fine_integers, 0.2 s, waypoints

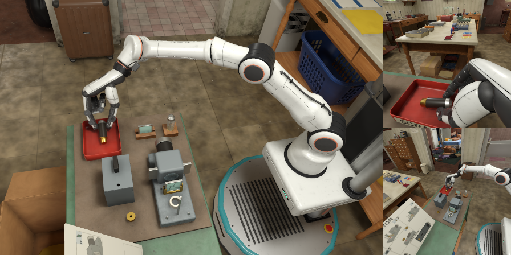R 802 -235 45, 9 60 -79, 100 -7 6, 10, tips 22 43 177, 22 85 178, 9 63 93, -14 60 83, -31 58 75. Base. Camera 760 455 893, -25 -57 -78, -96 26 11
80166,-23509,4532,-19222,-18215,-7144,991,2234,4273,17655,2207,8491,17838,949,6297,9331,-1433,5971,8308,-3104,5755,7548,0,0,0

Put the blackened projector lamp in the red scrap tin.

80113,-23701,4132,-19385,-18104,-7217,0,2259,4771,17557,2281,7960,17717,909,6304,9213,-1450,5981,8249,-3021,5805,7519,49,-13,0
